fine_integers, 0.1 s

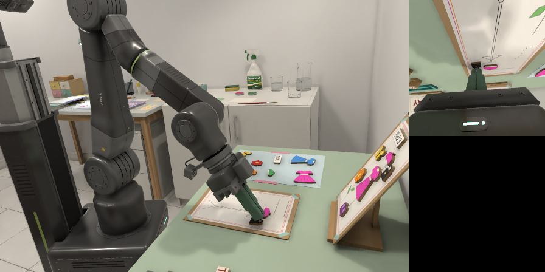R 451 -226 27, 51 -19 -84, 35 94 0, 0. Base. Camera 414 -759 391, -10 94 -33, 99 7 -10
45126,-22611,2689,4592,25297,-1296,0,0,0,0

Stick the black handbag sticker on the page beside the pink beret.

45149,-22644,2404,4594,25295,-1293,0,3,-2,1
